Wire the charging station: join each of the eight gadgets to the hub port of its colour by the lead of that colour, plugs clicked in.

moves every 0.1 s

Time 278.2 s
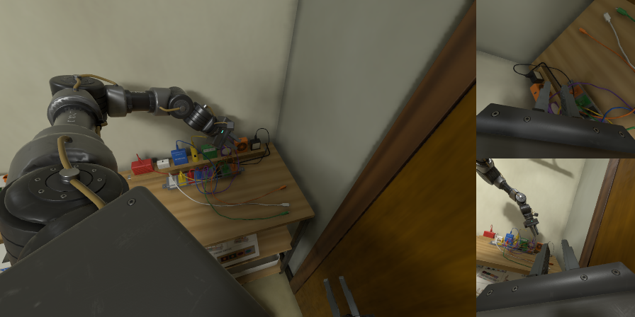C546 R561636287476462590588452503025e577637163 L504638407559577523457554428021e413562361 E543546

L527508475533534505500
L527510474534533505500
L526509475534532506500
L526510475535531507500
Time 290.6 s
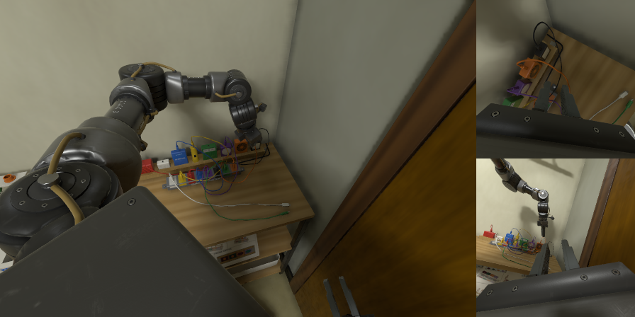C546 R561636287476462590588452503025e577637163 L518637407519591536549523416021e447560373 E543546

L508505477506547506500
L509506478508548505500
L509507479509547504500
L509507478511547504500
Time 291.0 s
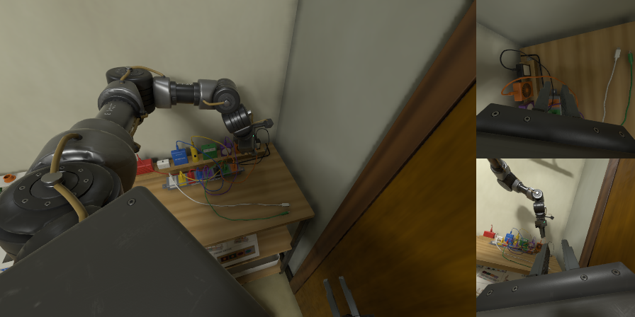C546 R561636287476462590588452503025e577637163 L521639398534590529487535407021e439561371 E543546

L508507478514547503500
L508507478516546502500e484503495
L508507478517545501500e486500496
L508506479519544500500e487504495
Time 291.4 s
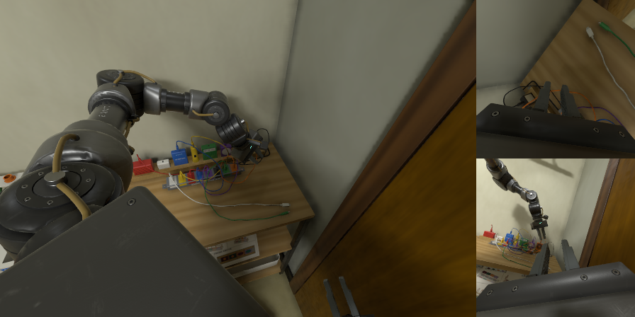C546 R561636287476462590588452503025e577637163 L525642390548585523436551442021e433562370 E543546

L508507479520545500500e486506495
L508508479522543499500e488507495
L508508479524542498500
L509508479526541497500
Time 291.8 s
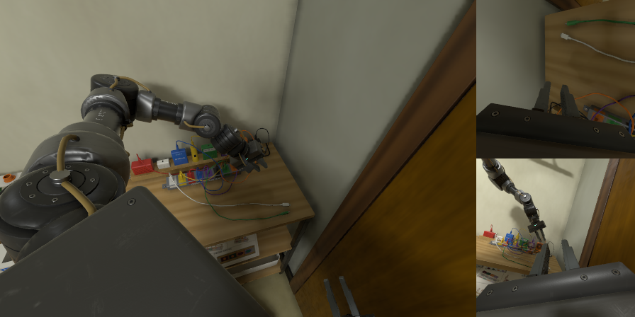C546 R561636287476462590588452503025e577637163 L528645381560578516420560504021e429565368 E543546

L509508480527540496500
L509509481528539495500
L508510481530538495500
L508511482531537494500
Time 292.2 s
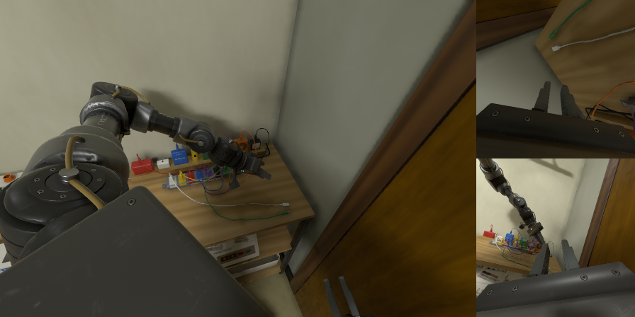C546 R561636287476462590588452503025e577637163 L531649373572569510443550565021e426569366 E543546

L509511482532535493500e502511498
L509513483533534492500
L510514483533531491500
L511520484530526491500
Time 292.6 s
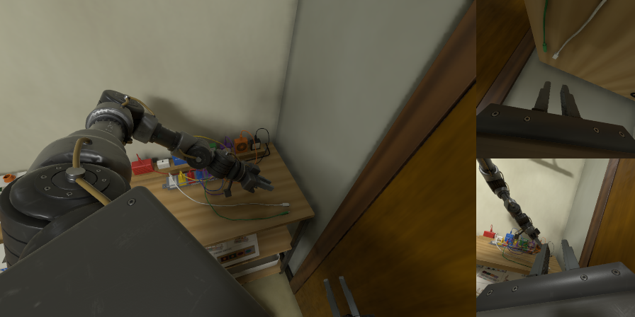C546 R561636287476462590588452503025e577637163 L535654367582557503484517597021e428574365 E543546

L513524485525521491500
L512528489515513493500
L511527494
L508521497
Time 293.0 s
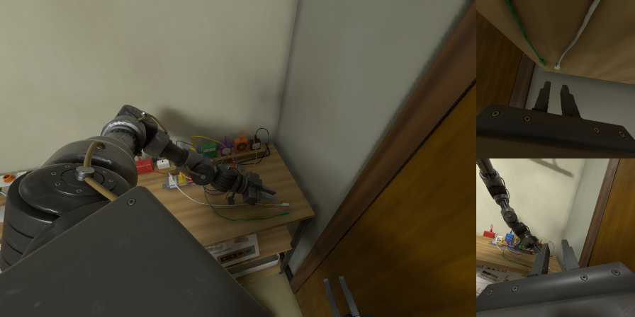C546 R561636287476462590588452503025e577637163 L539664363586551500500500600021e434585364 E543546

L505514499
L502507500
L501503500500500500500
hold
hold
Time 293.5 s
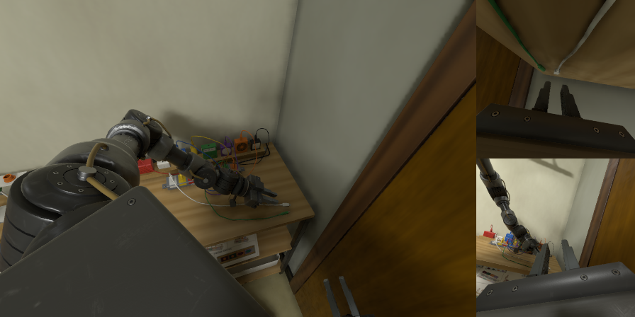C546 R561636287476462590588452503025e577637163 L541668363586550500500500600021e436587363 E543546

hold
L506503500
L512507500
L519513500
L521516500
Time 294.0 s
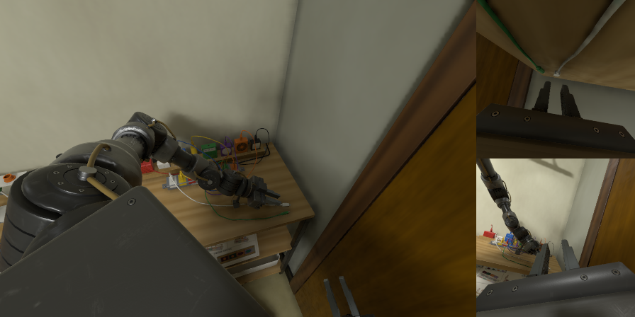C546 R561636287476462590588452503025e577637163 L545670363586550500500500600021e440590363 E543546

L519516500
L514514500500500500500
L509511500
L506507500
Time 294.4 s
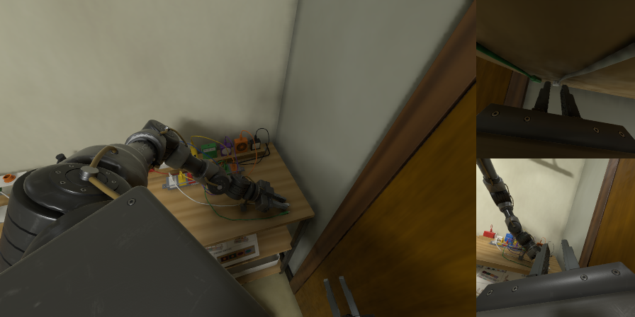C546 R561636287476462590588452503025e577637163 L551676363586550499501500600021e447595362 E543546

hold
hold
L501501500
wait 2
L501501500500500500479
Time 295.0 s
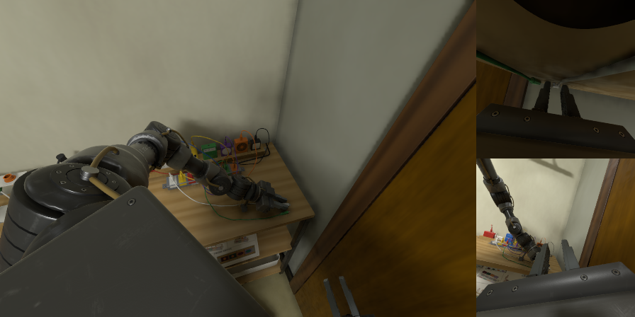C546 R561636288476462590588452503025e577637163 L552677363586550500501500600021e448596362 E543546

hold
hold
hold
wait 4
L500493500
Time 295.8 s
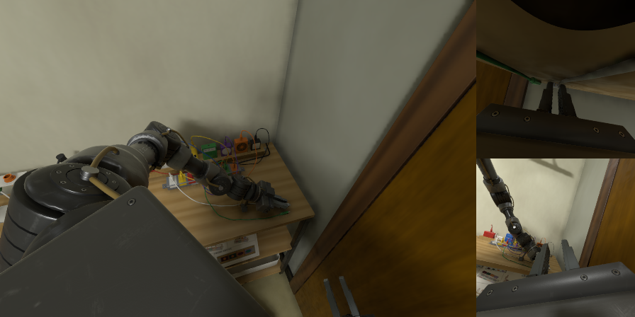C546 R561636288476462590588452503025e577637163 L552677363587550499501500600012e448596362 E543546

L499484500
L496467501e487476510
L490456501498498501500e480467512
L482446504491494503500
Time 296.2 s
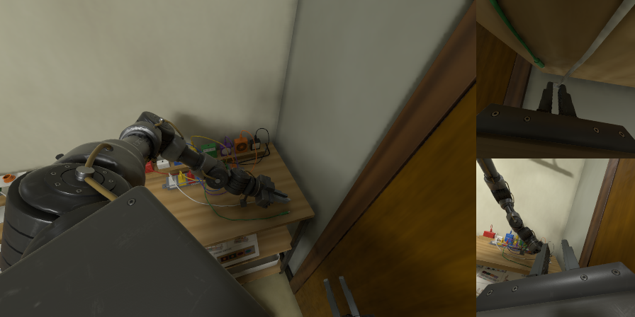C546 R561636287476462590588452503025e577637163 L550665363586551500499501600012e443588365 E543546

L474445506482488505500
L464449511473481506500
L456459514467476506500
L450472517464473506500
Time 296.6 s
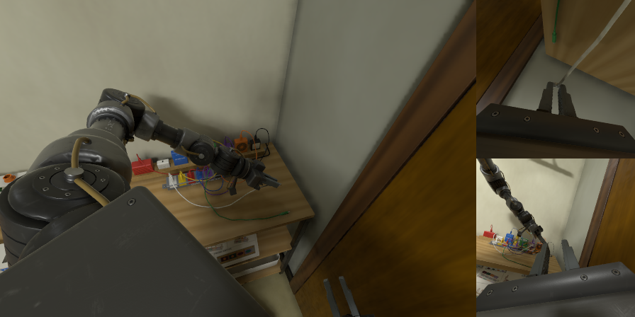C546 R561636287476462589588452503025e577637163 L537646367582557502475531592012e426572365 E543546

L446481519463471505500
L443491520463470505500
L442496522464469505500
L441499522465468505500
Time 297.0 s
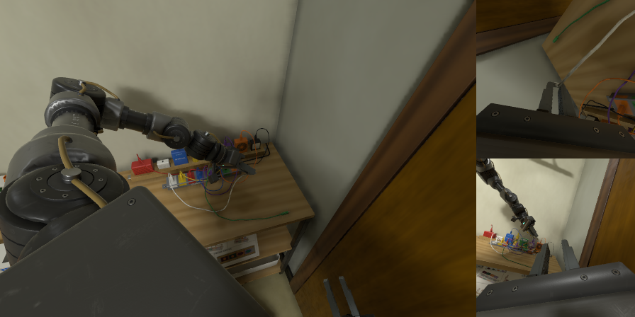C546 R561636287476462589588452503025e577637163 L514641375576565504442566548012e409562359 E543546

L442501522466467505500
L441501521467466505500
L442501521468465505500
L441500521469464504500
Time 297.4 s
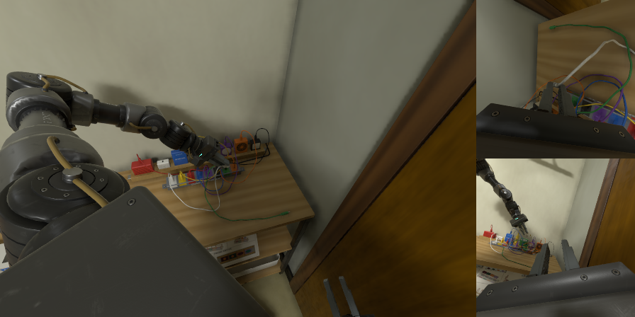C546 R561636287476462590588452503025e577637163 L491641384569572507430569485012e398556351 E543546

L442500522470464503500
L441500522471463503500
L442500522472462503500
L443500521473461503500
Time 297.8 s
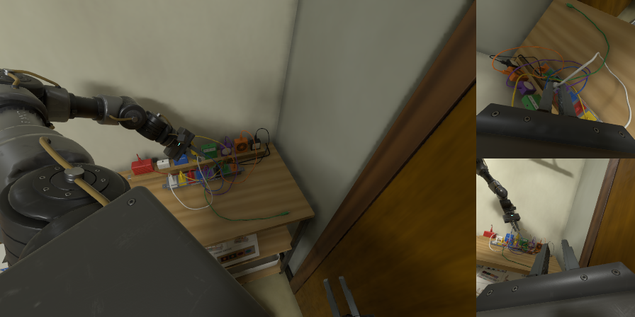C546 R561636287476462590588452503025e577637163 L467641392562578510450548428012e391551344 E543546

L442500521473461502500e490496489
L442501521474461502500e493499492
L441503522476460502500
L441507522480464502500
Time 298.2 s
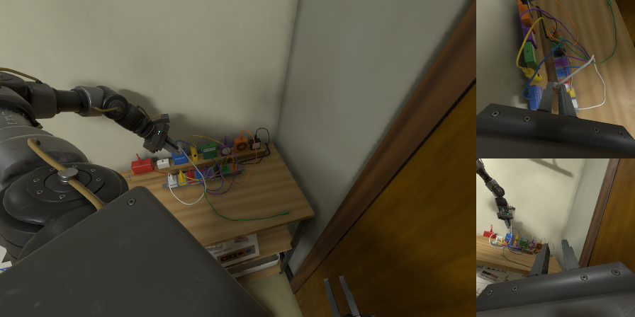C546 R561635287476462590588452503025e577637163 L444641401554583512498516401012e387549341 E543546

L443513520484471501500
L452520518490482501500
L464526514496491501500
L478529508499496501500
